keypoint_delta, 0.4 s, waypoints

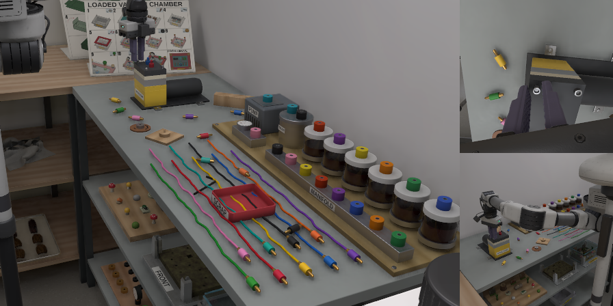R -277 533 1903, 0 100 0, 70 0 72, 16. Base. Camera 680, 2 41 91, 100 -5 0

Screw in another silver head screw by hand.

R499503500525500490478499511
